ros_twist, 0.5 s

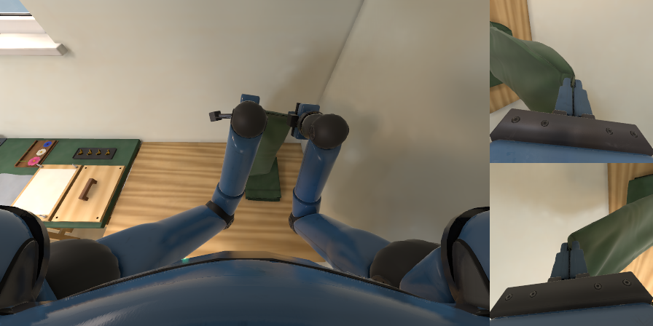R 550 -160 1351, 82 9 -56, -56 8 -82, 6. L 563 -8 1368, 82 0 -57, 57 -13 81, 6. Base. Head 0 57. Camera 110 0 1754, 53 0 -85, 0 -100 0

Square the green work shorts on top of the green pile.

right_twist: {linear: {x: -0.002, y: 0.000, z: 0.001}, angular: {x: 0.00, y: 0.00, z: 0.00}}
right_gripper: {position: 0.003}
left_twist: {linear: {x: -0.001, y: -0.001, z: 0.000}, angular: {x: 0.00, y: 0.00, z: 0.00}}
left_gripper: {position: 0.004}
cmd_vel: {linear: {x: -0.125, y: 0.000}, angular: {z: 0.000}}
head: {pan: 0.00, tilt: 0.00}
